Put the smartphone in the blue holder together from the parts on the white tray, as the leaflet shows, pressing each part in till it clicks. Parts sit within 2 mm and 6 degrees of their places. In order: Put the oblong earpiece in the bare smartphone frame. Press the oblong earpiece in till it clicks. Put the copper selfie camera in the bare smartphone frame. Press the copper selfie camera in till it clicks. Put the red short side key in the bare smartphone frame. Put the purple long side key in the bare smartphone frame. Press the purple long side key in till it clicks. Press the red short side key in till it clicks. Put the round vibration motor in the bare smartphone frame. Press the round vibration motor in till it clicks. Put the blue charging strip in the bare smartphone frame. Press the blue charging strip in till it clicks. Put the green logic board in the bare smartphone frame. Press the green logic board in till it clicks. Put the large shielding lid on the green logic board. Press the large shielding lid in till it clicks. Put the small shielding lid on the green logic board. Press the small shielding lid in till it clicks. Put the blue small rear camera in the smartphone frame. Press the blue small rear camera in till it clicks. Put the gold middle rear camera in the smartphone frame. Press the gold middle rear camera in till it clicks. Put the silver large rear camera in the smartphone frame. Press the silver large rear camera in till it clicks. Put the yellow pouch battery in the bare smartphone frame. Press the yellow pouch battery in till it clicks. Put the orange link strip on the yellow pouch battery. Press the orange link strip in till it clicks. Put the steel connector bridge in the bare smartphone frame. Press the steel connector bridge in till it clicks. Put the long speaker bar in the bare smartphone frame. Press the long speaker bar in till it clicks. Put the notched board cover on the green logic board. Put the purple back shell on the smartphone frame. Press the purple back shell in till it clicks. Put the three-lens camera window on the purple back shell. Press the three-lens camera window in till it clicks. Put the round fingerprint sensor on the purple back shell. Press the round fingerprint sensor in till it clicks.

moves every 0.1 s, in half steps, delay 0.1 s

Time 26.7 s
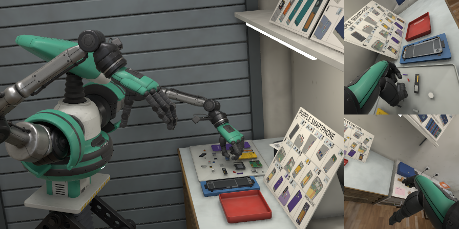C516 R480590549499600500597501476096t515488623i521606624m504606625r487607622l472604602e384584558 L541690744500600500437500577005t518467606i518439608m507457575r490460566l479461560e452622796

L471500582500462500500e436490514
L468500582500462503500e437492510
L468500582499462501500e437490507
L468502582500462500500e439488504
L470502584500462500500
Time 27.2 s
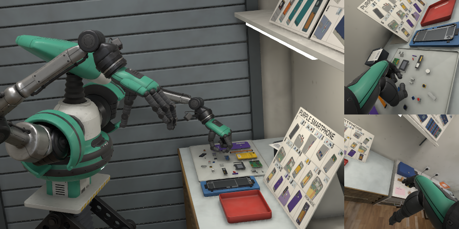C516 R480590549499600500597501476096t515488623i521606624m504606625r487607622l472604602e384584558 L533690765500600500414500552005t518467606i518439608m507457575r490460566l479461560e435619800

L470502584501462501500
L470502584501460501500
L471504582500460500500
L470506581500462500500
L470508578500462500500
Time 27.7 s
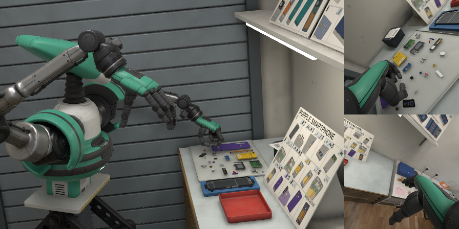C516 R480590549499600500597501475096t515488623i521606624m504606625r487607622l472604602e384584558 L525691786500600500402500519005t518467606i518439608m507457575r490460566l479461560e423615799

L474510571500462500500
L479514556500466500500e484496496
L486516539501474501500
L494514522501482501500
L498508509
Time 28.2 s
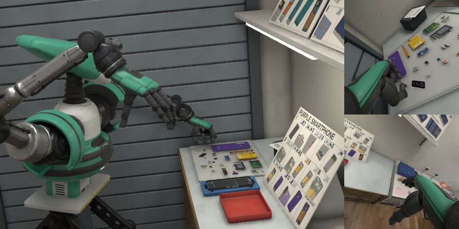C516 R480590549499600500597501475096t515488623i521606624m504606625r487607622l472604602e384584558 L519694802500600500401500489005t518467606i518439608m507457575r490460566l479461560e417613798

hold
hold
hold
L500510500500504500500
L500522503500508500500
L500526503500508500500
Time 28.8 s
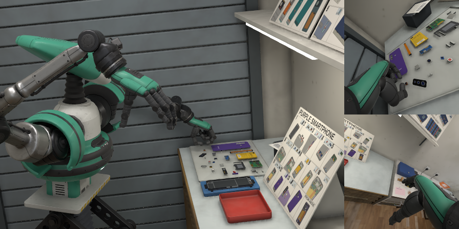C516 R480590549499600500597501475096t515488623i521606624m504606625r487607622l472604602e384584558 L519695803500600500401500486005t518467606i518439608m507457575r490460566l479461560e418612798

L499522504501506499500
L499516501501506499500
L497510500500504500500
L500504500
hold
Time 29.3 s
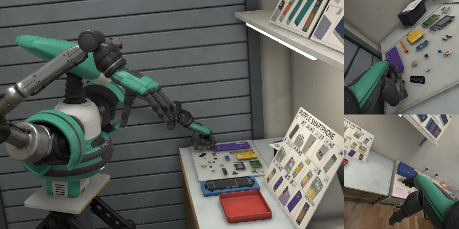C516 R480590549499600500597501476096t515488623i521606624m504606625r487607622l472604602e384584558 L518701804500600500400500492005t518467606i518439608m507457575r490460566l479461560e420613799

hold
hold
Lt500495500i501505500
hold
Li501505500
Li500505500
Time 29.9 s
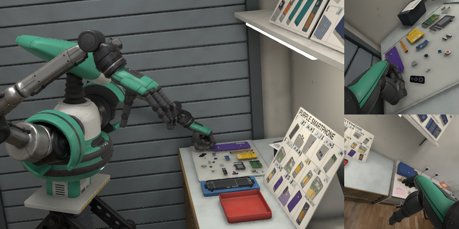C516 R480590549499600500597501475096t515488623i521606624m504606625r487607622l472604602e384584558 L519701804500600500400500492000t518463606i519443608m507457575r490460566l479461560e420613799

Li500505500
Lt500502499i500501499m500500499
Lt501499498i501502497m500500497r500500498l500500498
Lr500500497l501500497
L500498500t500496499i500503499m500500497r500500497
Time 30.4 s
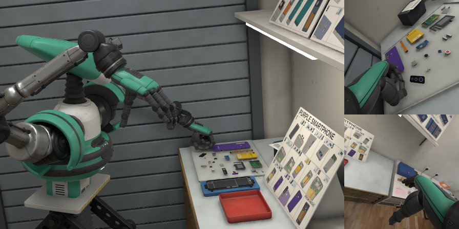C516 R480590549499600500597501475096t515488623i521606624m504606625r487607622l472604602e384584558 L519701804500600500400500492000t518464606i519446607m507457573r490460565l478461559e420613799

L501496499m500500497r500500497l501499497
L500490500m500500497r500500497
L500486500i501504498m500500497l500500498
L499482499t501496498m500500497r500499497l500500498
L499478499m500500497
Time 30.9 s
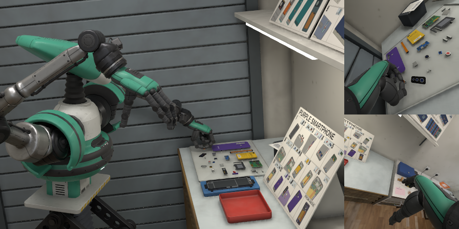C516 R480590549499600500597501475096t515488623i521606624m504606625r487607622l472604602e384584558 L519699804500600500400500492000t517464606i519446608m507456568r490460560l479460555e419613799

L500480500
Lt500496498m500499498r500499499l500499499
L500498500
hold
hold
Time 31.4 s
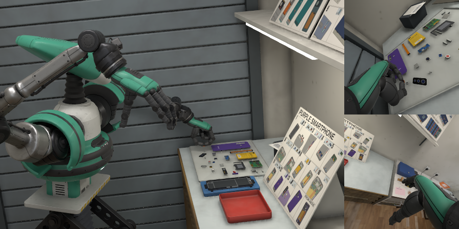C516 R480590549499600500597501475096t515488623i521606624m504606625r487607622l472604602e384584558 L519696803500600500400500492000t518464606i519446608m507456565r490458558l478459553e418612798

L505484483
L514470461
L525470431500502500500
L533480411e526510504
L536486398e534518507
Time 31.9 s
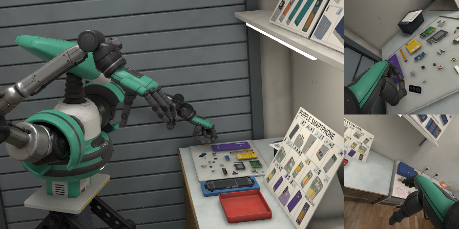C516 R480590549499600500597501475096t515488623i521606624m504606625r487607622l472604602e384584558 L522691794500600500400500493000t518464606i519446608m507455565r490458558l478459553e419611798

L539490395499502499500
L538494396
L538496396
L538496396500502500500
L538498396
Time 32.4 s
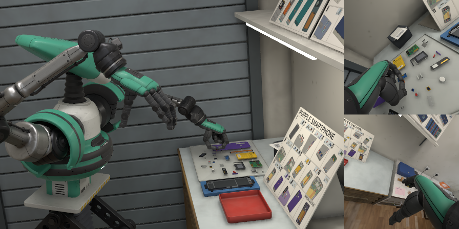C516 R480590549499600500597501476096t515488623i521606624m504606625r487607622l472604602e384584558 L532689768500600500400500494000t518464606i519446608m507455565r490458558l478459553e431616800

L538500396
L538500396
L538498396500502500500
L536500398
L536502398
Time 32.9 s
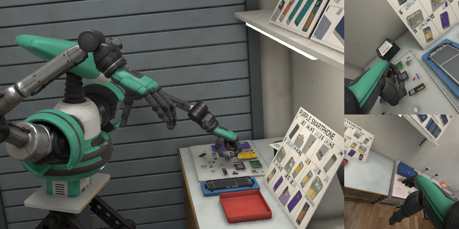C516 R480590549499600500597501475096t515488623i521606624m504606625r487607622l472604602e384584558 L541689741500600500400500495000t518464606i519446608m507455565r490458558l478459553e451622796

L536504398
L538506396500502500500
L536506398e584520441
L535510402e578514438
L531514412
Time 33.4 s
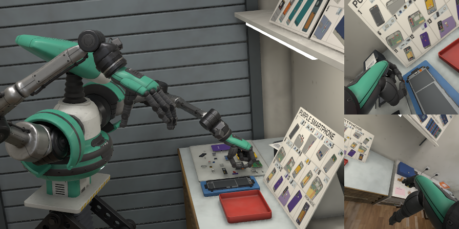C516 R480590549499600500597501475096t515488623i521606624m504606625r487607622l472604602e384584558 L551691715500600500400500496000t518464606i519446608m507455565r490458558l478459553e474628784

L524524435
L516526458
L506518481
L501506496499502499500
hold
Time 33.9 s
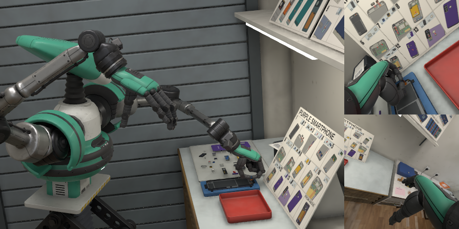C516 R480590549499600500597501475096t515488623i521606624m504606625r487607622l472604602e384584558 L555696703500600500400500496000t518464606i519446608m507455565r490458558l478459553e485632773

hold
L497504500
L497510500
L497512500
L499510501501498501500
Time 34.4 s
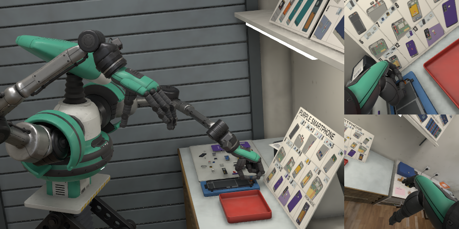C516 R480590549499600500597501475096t515488623i521606624m504606625r487607622l472604602e384584558 L555697703500600500400500497000t518464606i519446608m507455565r490458558l478459553e484632774

L499506501
L497504500
hold
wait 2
Lt500498499i500502499
Lt501500500i500501500
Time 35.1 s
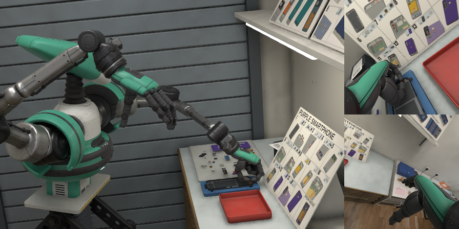C516 R480590549499600500597501475096t515488623i521606624m504606625r487607622l472604602e384584558 L555698703500600500400500496000t518464606i519446608m507455565r490458558l478459553e485633773

Lt500501500i500499500
Lt500502500i500498500
Lt500503500i500497500
Lt500502500i500497500
Lt499500500
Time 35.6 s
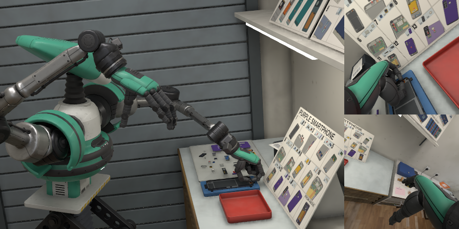C516 R480590549499600500597501476096t515488623i521606624m504606625r487607622l472604602e384584558 L555698703500600500400500496001t518466606i519444608m507455565r490458558l478459553e485633773

Lt500499500
hold
L500498500
L501496501500494497500
L500496503500484492500i500498500m500500502r500500501l500500501
L499502501498482490500i499498500m500501505r500501504l501502503
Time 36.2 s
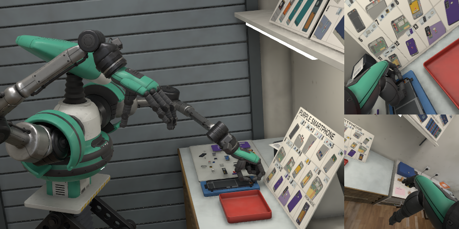C516 R480590549499600500597501475096t515488623i521606624m504606625r487607622l472604602e384584558 L555698703501600500400501493002t518466606i519442608m507455565r490458558l478459553e485633773

L497508500500488494500i499498500m500501507r500501504l501502503
L501508501m499500506r500500504l501502503
L504504501m499500504r500499503l500500502
L507500501r500500502l500500502
Lm500500502r500500502
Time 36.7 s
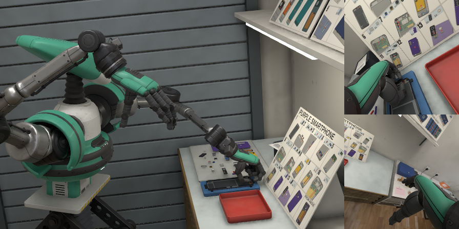C516 R480590549499600500597501475096t515488623i521606624m504606625r487607622l472604602e384584558 L555699703505600500401505486003t518466606i518440608m506457573r490459564l479461557e485634772

L503500500m500500501l500500502
Lr500501501
L499500501r500501501
L494500500
L493496499
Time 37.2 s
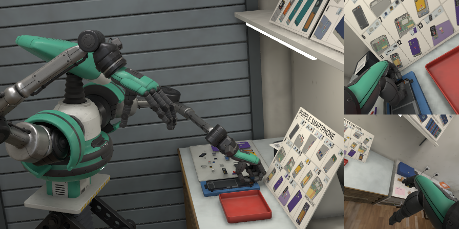C516 R480590549499600500597501475096t515488623i521606624m504606625r487607622l472604602e384584558 L556699703505600500401505486003t518466606i518439608m506457574r490460566l479461559e485634772

L494490500
L500482500500502500500t500501500
L506476500500506503500
L510472501500510506500
L511470502499512507500
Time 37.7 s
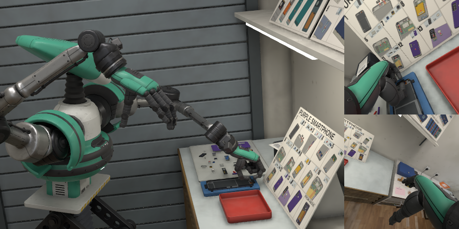C516 R480590549499600500597501475096t515488623i521606624m504606625r487607622l472604602e384584558 L555696703503600500401503489003t518467606i518440608m506457574r490460566l479461559e485633773

L508476500499508507500
hold
L501496499500502500500
hold
hold
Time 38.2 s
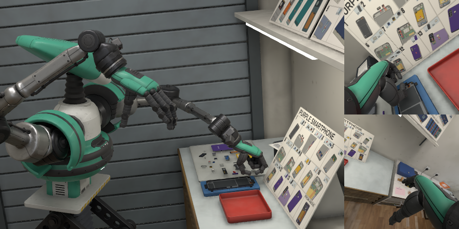C516 R480590549499600500597501475096t515488623i521606624m504606625r487607622l472604602e384584558 L557692703500600500400500494004t518467606i518439608m506457574r490460566l479461559e485631773

L500514500
L500526500
L499530499e501504496
L499526499e501504496
L500518500e501500499
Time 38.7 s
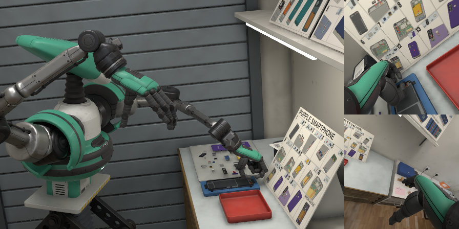C516 R480590549499600500597501476096t515488623i521606624m504606625r487607622l472604602e384584558 L557697703500600500400500494004t518467606i518439608m506457574r490460566l479461559e485632773

L499516501
L501510501
L500510500
hold
hold
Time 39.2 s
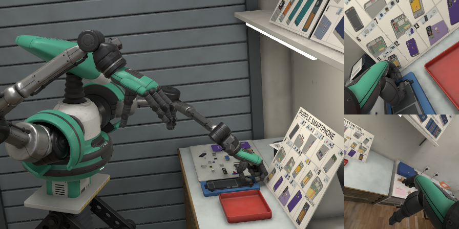C516 R480590549499600500597501476096t515488623i521606624m504606625r487607622l472604602e384584558 L557699703500600500400500494003t518466605i518439608m506457574r490460566l479461559e485633772

hold
Lt500501502
L500500503
L500492503
L499482501
L500470500
L500466500
L500466500t500500499
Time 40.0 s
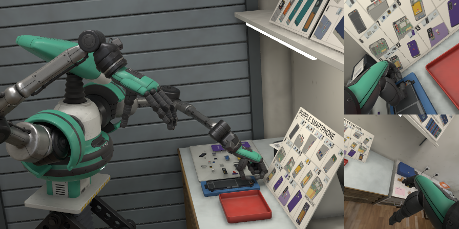C516 R480590549499600500597501476096t515488623i521606624m504606625r487607622l472604602e384584558 L557696703500600500400500494004t518467607i518440608m506457574r490460566l479461559e485632773

L499476499
L500488500
hold
hold
hold
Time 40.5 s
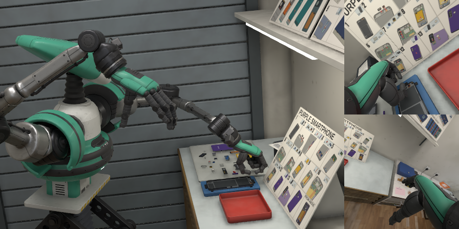C516 R480590549499600500597501475096t515488623i521606624m504606625r487607622l472604602e384584558 L557691703500600500400500494004t518467606i518439608m506457574r490460566l479461559e485631773

L500478500500508500500t500499499i500502499
L500454500500516500500t500497499i501504498m500500498r500500498l500499499
L499428501500528500500t500499500i500501500m500500501r500500501l501500500
L496416504500536500500t500498499i500502499m500500499r500500499l500500499
L498408509500540500500t500497499i500502499m500500497r500500497l500500497
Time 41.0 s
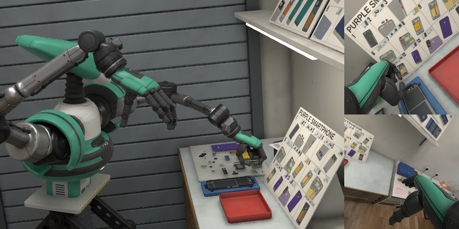C516 R480590549499600500597501476096t515488623i521606624m504606625r487607622l472604602e384584558 L557681703500600500400500508001t518465606i518442607m506457573r490460565l479461559e483628775

L496406513500542500500t500501500i500501500m500499501r500500501l500500501e480468522
L497406521500542500500t500499500i500502500m500500501r500500501l501500500e476468524
L494412533500542500500t500501501i500498501m500500502r500500502l500500502
L491426551500542500500m500500501l500500501
L488448570500542500500t500501501
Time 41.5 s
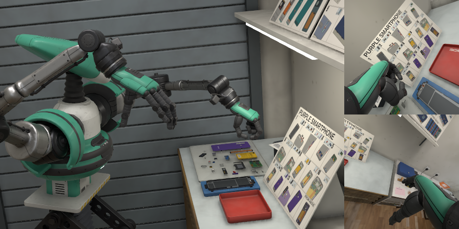C516 R480590549499600500597501476096t515488623i521606624m504606625r487607622l472604602e384584558 L556658709500600500410500543000t518464606i519442607m506457573r490460565l479461559e478621782

L485482581500540500500
L484518583501540501500
L488552570501542501500
L491572554500542500500
L495588536500542500500
